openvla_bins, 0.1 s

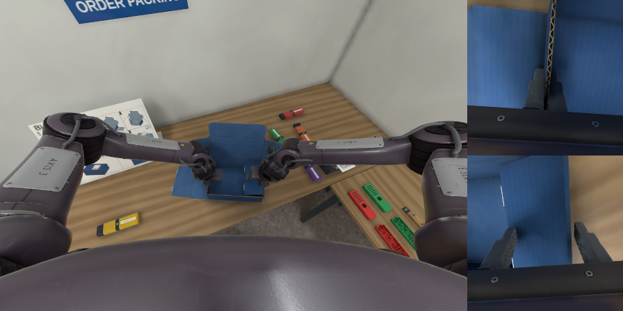R 100 99 742, -17 29 94, 98 15 13, 70. L -103 109 805, 1 30 95, 100 4 -3, 2. Base. Head 0 57. Camera 757, 0 -54 -84

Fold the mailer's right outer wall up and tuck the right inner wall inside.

127 131 132 127 136 122 163 128 128 128 128 128 128 0 128 128 128 128 128
